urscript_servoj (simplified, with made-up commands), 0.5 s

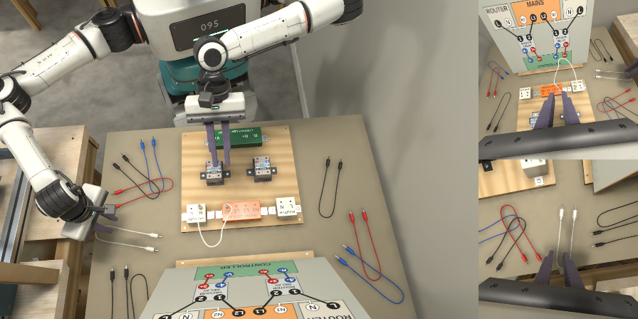R joints 100 67 -103 87 -86 87 -36, 474 -440 75, -1 1 -100, 82 -57 -1, 24. L joints 118 5 -95 97 -94 76 -101, 476 -92 240, 52 -16 -84, -29 -96 0, 19. Torso joints 306. Base. Camera 780 -145 930, -38 13 -91, 36 93 -2
right: servoj([1.7415, 1.1773, -1.7904, 1.5167, -1.4932, 1.5169, -0.6295])
right: rq_move(208)
left: servoj([2.0671, 0.0851, -1.6567, 1.6997, -1.6447, 1.3306, -1.7691])
left: rq_move(218)
set_torso([0.306])
set_base([0.000, 0.000, 0.0000])

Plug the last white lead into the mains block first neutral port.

right: servoj([1.6984, 1.1783, -1.7989, 1.5202, -1.5138, 1.4614, -0.6242])
right: rq_move(222)
left: servoj([2.0665, 0.0846, -1.6573, 1.6991, -1.6455, 1.3300, -1.7690])
set_base([0.000, 0.000, 0.0002])
